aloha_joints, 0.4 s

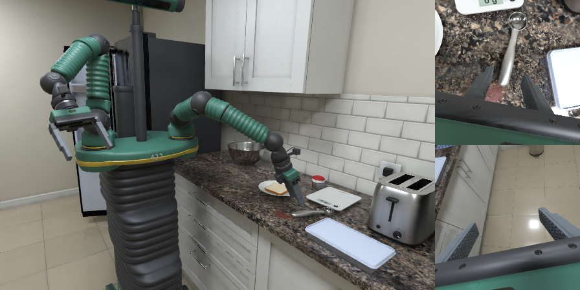R joints 39 -18 -3 144 55 46 86, 381 -279 1231, 64 23 -73, 27 -96 -7, 110. L joints -17 69 -52 75 37 39 38, 630 411 998, 18 42 -89, 92 -38 0, 52. Torso joints 769. Base. Camera 1199 -400 1429, -79 57 -23, 58 81 2
[-0.302, 1.208, -0.900, 1.309, 0.653, 0.673, 0.667, 0.47, 0.688, -0.315, -0.056, 2.513, 0.960, 0.809, 1.509, 1.00, 0.769, 0.000, 0.000, 0.000]

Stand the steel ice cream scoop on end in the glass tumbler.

[-0.238, 1.291, -0.857, 1.237, 0.669, 0.636, 0.668, 0.41, 0.688, -0.315, -0.056, 2.514, 0.960, 0.809, 1.509, 1.00, 0.769, 0.000, 0.000, 0.000]
